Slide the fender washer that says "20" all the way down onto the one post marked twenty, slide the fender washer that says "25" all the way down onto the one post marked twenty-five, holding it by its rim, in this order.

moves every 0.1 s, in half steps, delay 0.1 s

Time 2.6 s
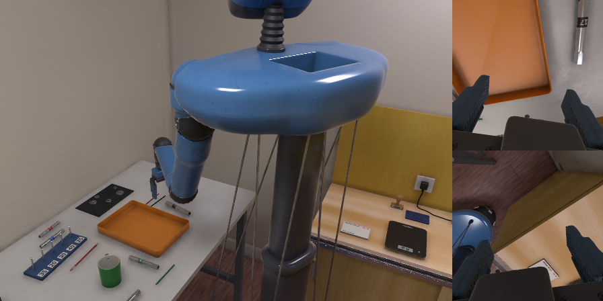C526 R604711684500600500578500562094e581670610 L438729608500600500578500562094e466676533

hold
hold
hold
B502500496
B506499486
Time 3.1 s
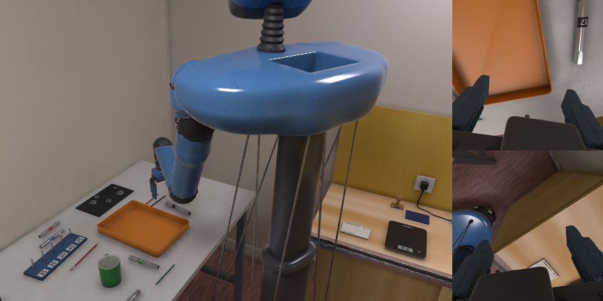C526 R605711684500600500579500562094e581670610 L438729608500600500579500562094e466676534

B510498474
B515496462
B520495451
B523494442
B526493435
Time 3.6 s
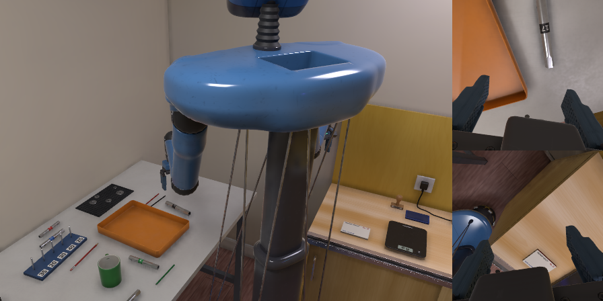C526 R628711679500600500587500548094e592670610 L451729631500600500588500548094e467676553

B528492430
B529492427
B529492426
B529493427
B527493430
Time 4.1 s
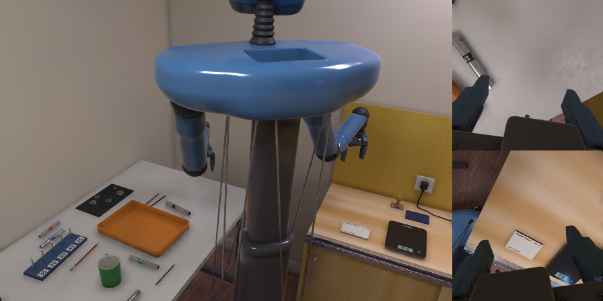C526 R665711663500600500597500522094e612670606 L482729666500600500597500522094e475676587

B525493436
B522494444
B519495452
B515497463
B510498475
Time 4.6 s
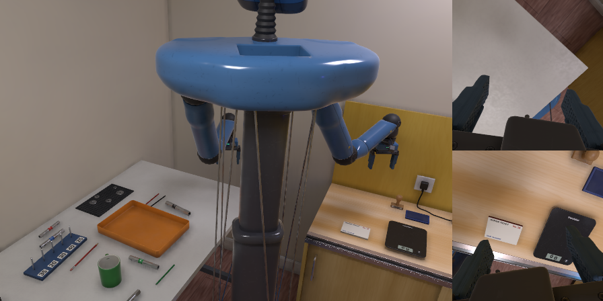C526 R689712645500600500600500502094e625670600 L510729685500600500600500502094e488676609

B505499487
hold
hold
hold
hold
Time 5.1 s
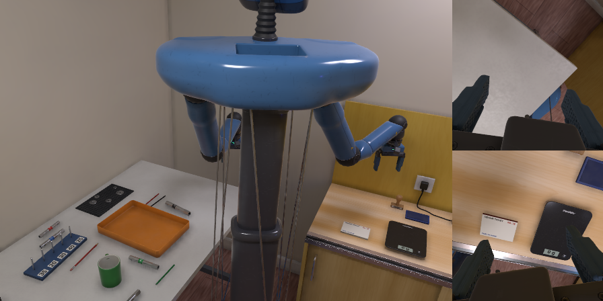C526 R691711642500600500600500500094e626670599 L513729686500600500600500500094e489676611

hold
L498500501500500500460
R501498502 L480492500500496500460
R503494501 L458484499500492500460
R505488502501500497500 L431474498500488500500
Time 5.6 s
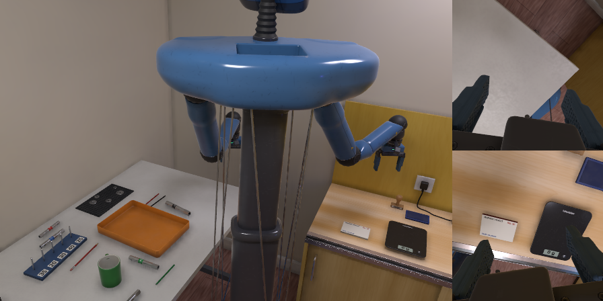C526 R692711643500600500600500500094e627670599 L509727687500600500600500503091e487676610

R509484505503500497500 L411466498500486500460
R513480510503500497500 L402464495500484500467
R516478511503500497500 L400464496498482501500
R519474513502500495500 L399462499498482501500
R522468514504500494500 L399462499501482502500
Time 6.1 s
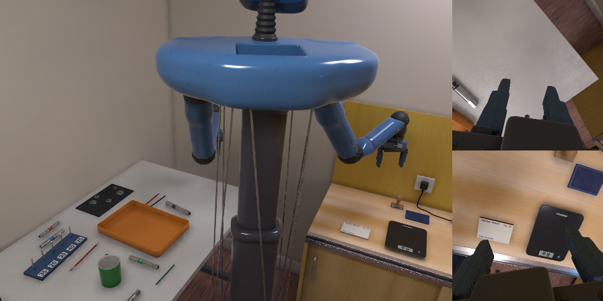C526 R695705645504600502600496500094e629668601 L482717686501600500598499519044e478678609

R522464516504500494500 L398468501501482502500
R524460516506500493500 L395474505498482501500
R525456517506500493500 L392478508498482501500
R526454519505500491500 L393482510500482500500
R526452519505500491500 L395482509501482502500
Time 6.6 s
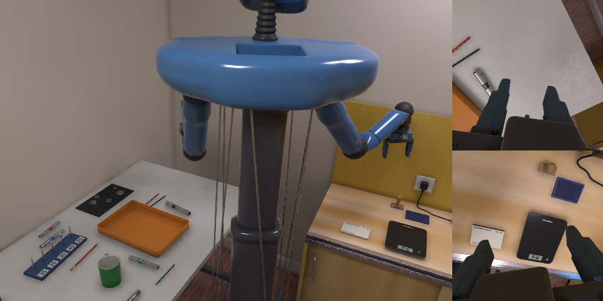C526 R702694650511599507599489499094e634663604 L452710688501600500593499535044e468675614

R528450518506500493500 L395480509499482503500
R527448517506500493500 L397474508500482500500
R527446517507500490500 L396470507500482500500
R525446517507500490500 L397468504501484502500
R522448516505500491500 L396464502501484502500
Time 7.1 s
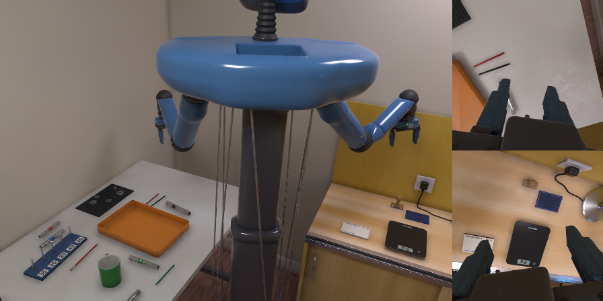C526 R710680655518598512598482499094e640657608 L423703691501600500586500551044e454668621

R522448514505500491500 L400460501501482502500
R522448514506500493500 L402456500501482502500
R519450513506500493500 L402454495500484500500
R518454512506500493500 L405450492500484500500
R516458511506500493500 L406448489501484502500
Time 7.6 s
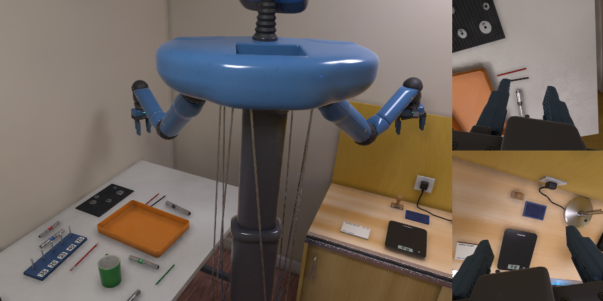C526 R716664659526595518597474497094e644651611 L393689690500600500576500566044e438655627

R515460509504500494500 L408446484501482502500
R511466506504500494500 L410442480500482500500
R509470505502500495500 L412442480500482500500
R507476506503500497500 L411448482501482502500
R506482504503500497500 L415456490501484502500
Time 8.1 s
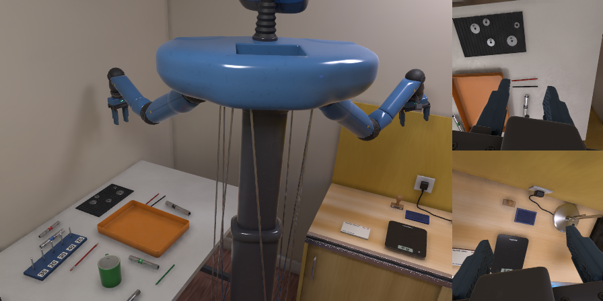C526 R719657661530593520595470497094e646647613 L370676686500600500564500577044e422639629

R505486502 L432470495500488500500
R503492501 L455480498500492500500
L480490500
hold
L500500500
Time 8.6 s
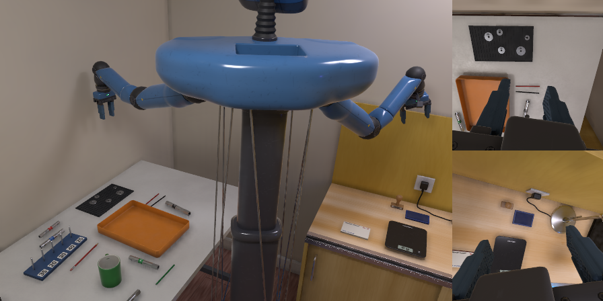C526 R719655662531593521595469496094e647646613 L359671685501600500559500581044e415627630

hold
R500498500
hold
R500500500 L500502500
R500506500e500508500 L500506500e501508502
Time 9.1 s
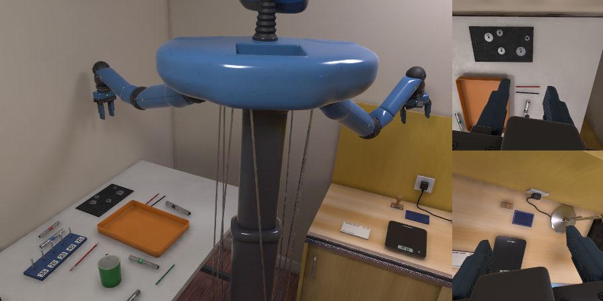C526 R719655662531593521595469496094e647646613 L359671685500600500559500581044e415627630

R500514500e500516500 L500514500e501516502
R500520500e500522500 L500520500e500522500
R500526500e500528500 L500526500e500528500
R500536500e499536498 L500534500e500536500
R500542500e499542498 L500540500e500542500
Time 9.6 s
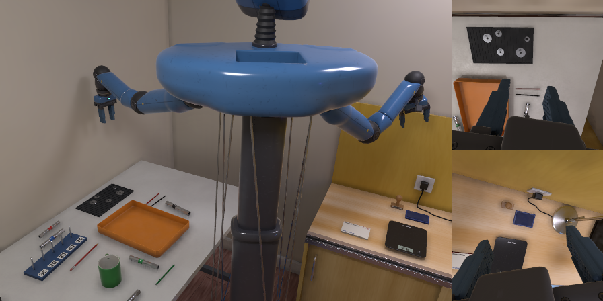C526 R719663662531593521595469496094e647653613 L359679685500600500559500581044e415634630

R499546498e499546498 L500546500e502544499
R499552498e497548497 L500552500e502546499
R500548500e497546499 L500550500e502546499
R500544500e500544500 L499544498e502544499
R500542500e500542500 L499544498e502544499
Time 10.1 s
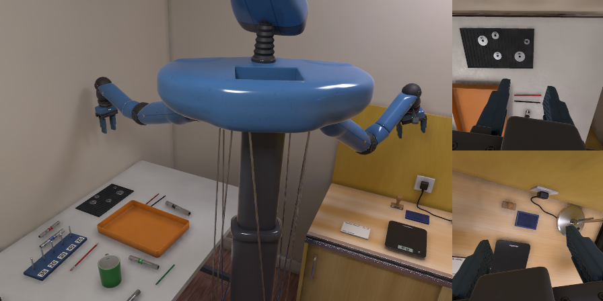C526 R719675662531593521595469496094e646666613 L359692685500600500559500581044e415646630

R500542500e499542498 L500542500e502542499
R500538500e500540500 L500538500e501540502
R500538500e500540500 L500538500e501542502
R501542497e500542500 L502542499e500544500
R501540497e500542500 L502540499e500542500
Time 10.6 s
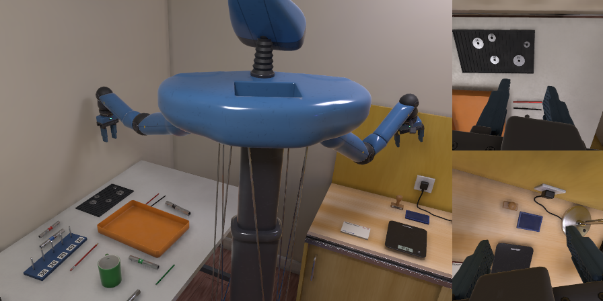C526 R719687662531593521595469496094e646678613 L359703685500600500559500581044e416658630

R500540500e500542500 L500540500e500540500
R500542500e500542500 L499542498e500542500
R500542500e500542500 L499542498e500542500
R500538500e500540500 L500538500e500540500
R500540500e500540500 L500540500e501540502
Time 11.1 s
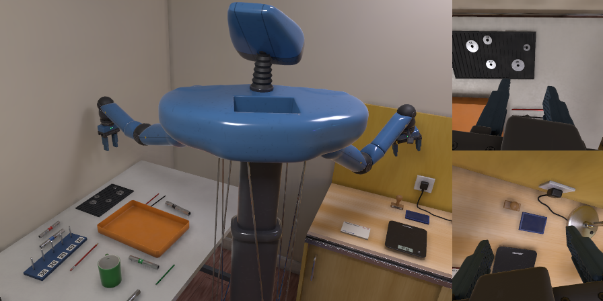C526 R719699662531593521595469496094e646689613 L359715685500600500559500581044e415670630

R500540500e500540500 L500540500e501540502
R499542498e499542498 L500542500e500542500
R499538498e500540500 L500538500e500540500
R500536500e500538500 L499536498e500540500
R500538500e500540500 L499538498e500540500
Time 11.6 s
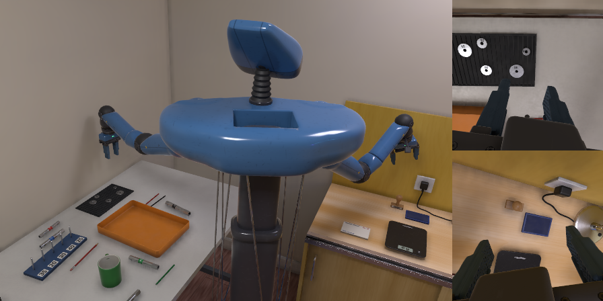C526 R719710662531593521595469496094e646700613 L359726685500600500559500581044e415681630

R500540500e500542500 L500540500e500540500
R500540500e500542500 L500540500e501542502
R500542500e500542500 L500542500e501542502
R500542500e500542500 L500542500e500542500
R500544500e499544498 L500544500e500542500
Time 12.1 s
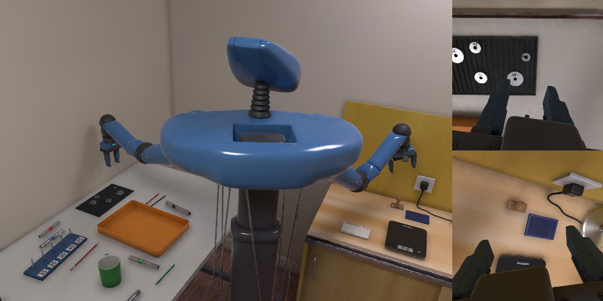C526 R719722662531593521595469496094e646712613 L359738685500600500559500581044e415693630

R499540498e500542500 L500540500e500542500
R499540498e500542500 L500540500e500542500
R502540499e500542500 L500540500e500542500
R500542500e500542500 L499542498e500544500
R500538500e500540500 L499538498e500542500
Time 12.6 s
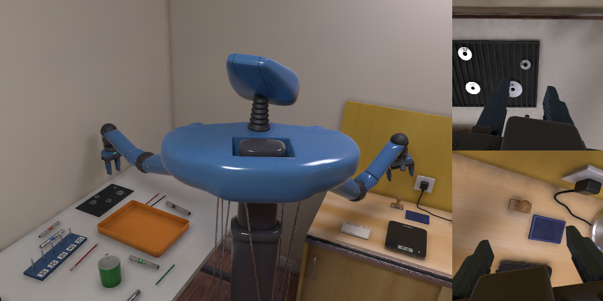C526 R719734662531593521595469496094e646724613 L359750685500600500559500581044e415705630

R500530500e503536501 L500530500e501538502
R500522500e503528501 L500522500e501530502
R500516500e500520500 L502516499e501520502
R500510500e500510500 L500510500e500510500
hold
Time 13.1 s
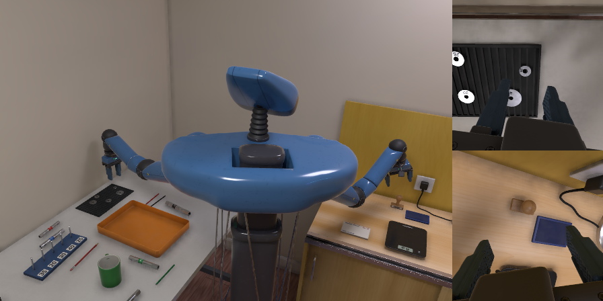C526 R719740662531593521595469496094e647731613 L359756685500600500559500581044e415712631

hold
hold
hold
L499516498498500501497
L498532496
L498544495
